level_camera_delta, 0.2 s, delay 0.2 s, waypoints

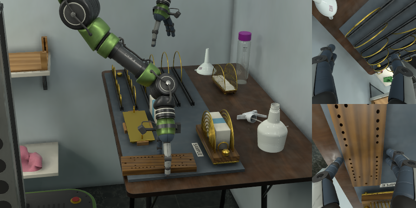R 33 859 1402, 0 100 0, -11 0 99, 103, tips 0 -61 146, 12 60 147, -12 60 147. L 32 700 2157, 3 100 2, -52 3 -85, 126, tips 0 75 145, 12 -74 147, -12 -74 147. Base. Camera 888, 0 43 90, 100 -1 0

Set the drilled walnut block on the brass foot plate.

R500501500500500500465t500514500i500485500m500485500 L500500500500500500500 B501500500
